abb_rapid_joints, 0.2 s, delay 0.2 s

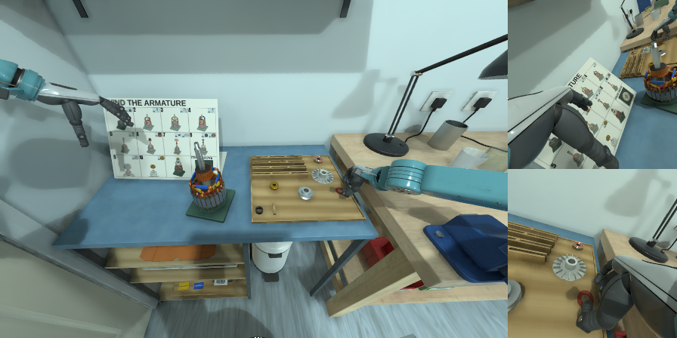R joints 110 83 -123 115 39 -44 99, 508 -413 849, 20 28 -94, 82 -57 0, 23, tips 16 21 106, 17 73 107, 6 43 74. L joints 104 34 -63 39 101 -84 -39, 666 290 1067, -5 -14 -99, -68 73 -7, 96, tips 15 12 123, 21 -106 124, 4 -106 125. Torso joints 242. Base. Head -12 42. Camera 177 -17 1303, 73 -15 -67, -21 -98 0
T_ROB_R: MoveAbsJ [110.0,83.5,-122.9,115.5,38.8,-44.0,99.5], vmax, fine, tool0;
T_ROB_R: g_MoveTo 22.9;
T_ROB_R: Set_thumb [16.1,20.5,106.2];
T_ROB_R: Set_index [16.6,73.5,107.4];
T_ROB_R: Set_middle [6.2,43.5,74.1];
T_ROB_L: MoveAbsJ [103.6,33.5,-62.9,38.6,101.2,-83.5,-38.6], vmax, fine, tool0;
T_ROB_L: g_MoveTo 96.0;
T_ROB_L: Set_thumb [15.2,12.0,123.1];
T_ROB_L: Set_index [21.2,-105.7,124.2];
T_ROB_L: Set_middle [4.1,-106.2,125.3];
Set_torso [242.1];
Set_base [0.0,0.0,0.0];
Set_head [-12.0,42.0];

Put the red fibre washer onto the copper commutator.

T_ROB_R: MoveAbsJ [106.0,81.0,-123.5,113.6,33.4,-42.0,105.7], vmax, fine, tool0;
T_ROB_R: g_MoveTo 23.4;
T_ROB_R: Set_thumb [16.0,20.4,106.2];
T_ROB_R: Set_index [16.6,73.6,107.4];
T_ROB_R: Set_middle [6.8,43.5,74.2];
Set_base [0.0,-0.1,0.0];
